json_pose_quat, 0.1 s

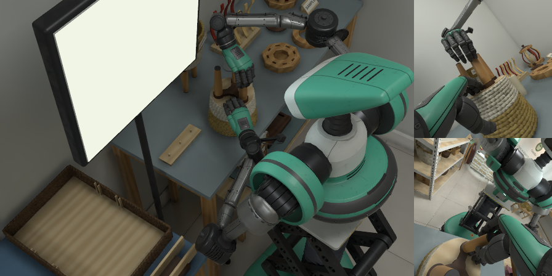R 462 -122 242, -1 0 -100, -100 9 1, 19, tips 15 29 124, 21 64 126, 4 63 126, -12 63 122, -28 65 110. L 441 -79 115, 64 -42 -65, -59 28 -76, 78, tips 15 0 124, 21 -94 125, 4 -94 125, -12 -94 121, -28 -95 107. Base. Camera -351 832 1506, 45 -43 -78, -72 -69 -4
{"right": {"position": [0.462, -0.122, 0.242], "rotation": [0.006, 0.673, -0.740, -0.004], "gripper": 0.019, "thumb": [0.015, 0.029, 0.124], "index": [0.021, 0.064, 0.126], "middle": [0.004, 0.063, 0.126], "ring": [-0.012, 0.063, 0.122], "little": [-0.028, 0.065, 0.110]}, "left": {"position": [0.441, -0.079, 0.115], "rotation": [0.182, -0.468, 0.779, -0.376], "gripper": 0.078, "thumb": [0.015, 0.000, 0.124], "index": [0.021, -0.094, 0.125], "middle": [0.004, -0.094, 0.125], "ring": [-0.012, -0.094, 0.121], "little": [-0.028, -0.095, 0.107]}, "base": [0.000, 0.000, 0.000]}

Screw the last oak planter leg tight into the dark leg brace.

{"right": {"position": [0.463, -0.122, 0.241], "rotation": [0.006, 0.666, -0.746, -0.004], "gripper": 0.003, "thumb": [0.017, 0.048, 0.117], "index": [0.020, 0.055, 0.122], "middle": [0.004, 0.060, 0.123], "ring": [-0.012, 0.062, 0.121], "little": [-0.028, 0.063, 0.109]}, "left": {"position": [0.442, -0.078, 0.109], "rotation": [0.176, -0.470, 0.782, -0.369], "gripper": 0.063, "thumb": [0.015, 0.000, 0.125], "index": [0.021, -0.093, 0.125], "middle": [0.003, -0.081, 0.125]}}
